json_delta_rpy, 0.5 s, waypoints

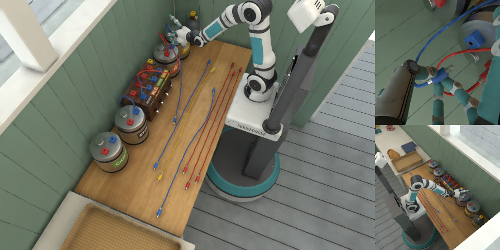R 645 -199 302, 87 -30 -40, 31 95 -4, 13, tips 0 -14 143, 109 -36 131, 7 13 143, -7 13 143, -98 -32 140. Base. Camera 65 958 1395, 20 -47 -86, -92 -38 0

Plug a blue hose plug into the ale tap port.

{"arm": {"position": {"x": 4.7, "y": -2.3, "z": -12.9}, "grip": 0.00, "thumb": {"thumb_x": 0.0, "thumb_y": 27.4, "thumb_z": -22.8}, "index": {"index_x": 2.1, "index_y": -0.7, "index_z": -2.0}, "middle": {"middle_x": -11.3, "middle_y": -22.3, "middle_z": -17.2}, "ring": {"ring_x": 12.6, "ring_y": -22.5, "ring_z": -18.4}, "little": {"little_x": 0.1, "little_y": 0.1, "little_z": 0.1}}, "base": {"forward": 0.0, "left": -0.1, "turn_left": 0.0}}
